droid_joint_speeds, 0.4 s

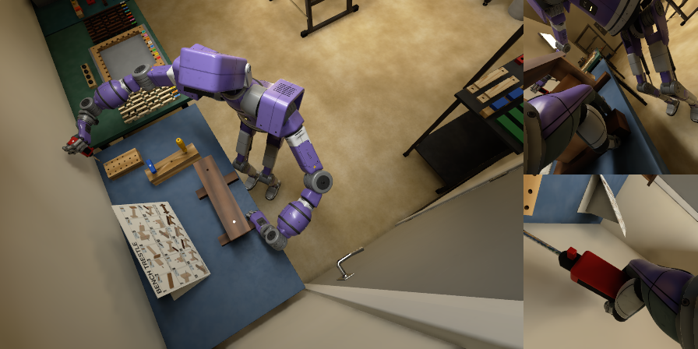R joints 36 69 -7 56 -16 51 -7, 563 -593 1076, 97 -26 0, 26 97 2, 1, tips 14 38 121, 21 58 123, 4 49 123, -12 51 121. L joints 48 51 -35 80 105 -89 -116, 399 250 822, 9 -27 -96, 51 84 -20, 38, tips 13 -20 124, 20 -73 125, 2 -74 125, -15 -75 121. Torso joints 464. Base. Camera 578 470 2111, -29 -23 -93, -49 87 -6

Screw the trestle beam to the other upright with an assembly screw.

[0.05, -0.04, -0.04, -0.07, -0.04, 0.04, -0.04, 1.00, 0.000, 0.000, 0.000, 0.000, 0.000, 0.000, 0.000, 0.000, 0.000, 0.000, 0.000, 0.000, 0.00, 0.00, 0.00, 0.00, 0.00, 0.00, 0.00, 0.76, 0.000, 0.000, 0.000, 0.000, 0.000, 0.000, 0.000, 0.000, 0.000, 0.000, 0.000, 0.000, 0.000, 0.000, 0.000, 0.000]
